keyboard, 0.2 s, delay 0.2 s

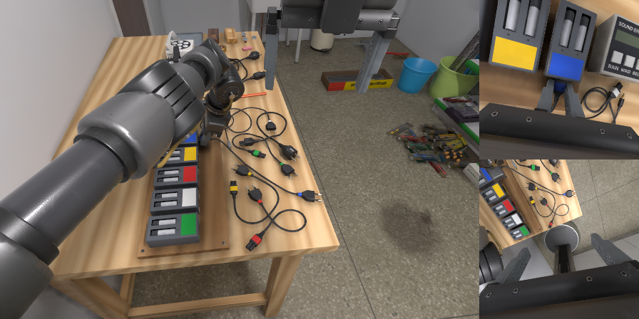R 101 186 315, 0 100 0, 100 0 -7, 110. L -105 532 579, -35 93 9, -11 -14 98, 20. Camera 573, 0 73 68, 100 0 0

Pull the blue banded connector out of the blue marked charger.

L> d5 r1 w1 x19
